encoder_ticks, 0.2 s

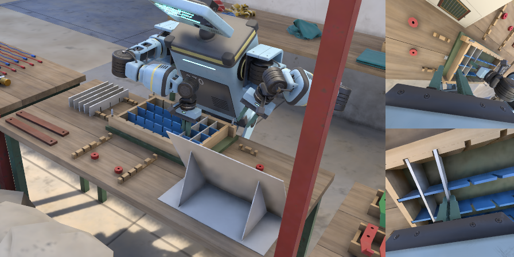R joints 119 0 -95 104 -90 84 105, 355 81 45, 0 0 -100, -1 -100 0, 4. L joints 116 86 -66 120 122 -93 -129, 369 347 208, 0 -43 -90, 19 -88 43, 30. Torso joints 388. Base. Camera 1591 933 960, -72 -47 -51, -58 81 5
3404,2051,963,3234,1020,3009,3237,4,3372,3028,1297,3413,3435,989,580,30,388,0,0,2048

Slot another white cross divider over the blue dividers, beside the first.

3398,2050,958,3233,1013,3004,3237,0,3372,3028,1297,3413,3435,989,580,30,388,0,0,2048
